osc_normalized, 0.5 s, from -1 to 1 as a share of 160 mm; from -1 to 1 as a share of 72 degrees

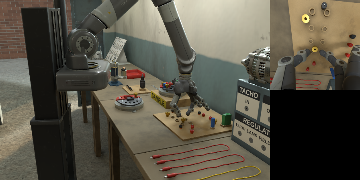R 528 94 866, 0 0 -100, 94 35 0, 31, tips 0 -28 176, 30 122 160, 0 26 178, -30 124 157. Base. Camera 256 -1108 1353, 2 96 -29, 100 -3 -1

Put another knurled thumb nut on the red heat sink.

[-0.005, 0.004, -0.145, 0.000, 0.000, 0.000, 0.70, 0.000, 0.023, -0.002, 0.000, 0.000, 0.000, 0.000, -0.025, 0.003, 0.000, 0.000, 0.000, 0.000, 0.000, 0.000]
